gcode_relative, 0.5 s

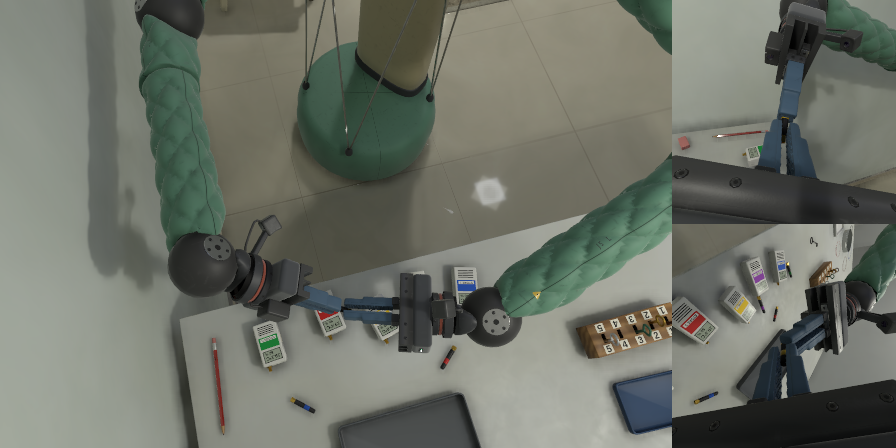R 764 482 209, -39 71 -59, -45 41 79, 7. L 747 511 198, 59 -80 -12, -81 -57 -16, 8. Camera 845 559 923, -25 -21 -95, -65 76 0

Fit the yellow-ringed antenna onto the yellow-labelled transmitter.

T1 G91 G1 X0.1 Y-0.1 Z0.0 A0.0 B0.0 C0.0 S0.0
T2 G91 G1 X0.2 Y0.0 Z0.1 A-0.2 B0.0 C0.0 S21.7
